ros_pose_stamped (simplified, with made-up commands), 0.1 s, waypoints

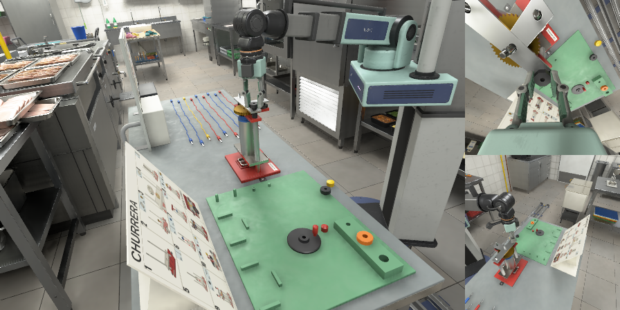R 510 417 269, 0 0 -100, -98 21 0, 29. Base. Camera 372 1265 568, 22 -84 -49, -97 -20 -9
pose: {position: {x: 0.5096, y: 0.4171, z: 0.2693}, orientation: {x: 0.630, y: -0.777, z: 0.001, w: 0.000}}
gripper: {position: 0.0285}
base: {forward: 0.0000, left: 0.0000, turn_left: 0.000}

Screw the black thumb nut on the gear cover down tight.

pose: {position: {x: 0.5098, y: 0.4173, z: 0.2685}, orientation: {x: 0.495, y: -0.869, z: 0.001, w: 0.000}}
gripper: {position: 0.0000}
base: {forward: -0.0001, left: 0.0004, turn_left: 0.000}
